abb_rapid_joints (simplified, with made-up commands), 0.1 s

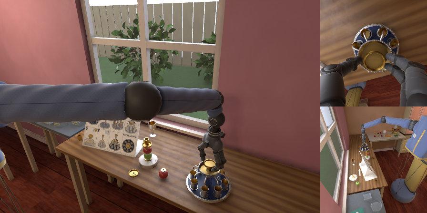R joints 93 62 -117 58 -69 17 -158, 769 -815 154, 1 5 -100, -40 -92 -5, 63, tips 0 -44 177, 15 42 178, -15 42 178. Torso joints 868. Base. Camera -63 -1069 898, 75 49 -44, 53 -85 -4
MoveAbsJ [93.1,61.7,-117.2,57.6,-68.9,16.9,-158.4], v10, fine, tool0;
g_MoveTo 63.5;
Set_thumb [0.0,-43.9,177.0];
Set_index [15.2,42.3,177.7];
Set_middle [-15.2,41.9,178.0];
Set_torso [867.6];
Set_base [0.0,0.0,0.0];

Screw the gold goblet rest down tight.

MoveAbsJ [94.0,61.6,-117.9,59.3,-69.5,13.2,-156.8], v80, fine, tool0;
g_MoveTo 63.8;
Set_thumb [0.0,-43.9,177.1];
Set_index [15.2,42.6,177.7];
Set_middle [-15.2,42.2,178.0];
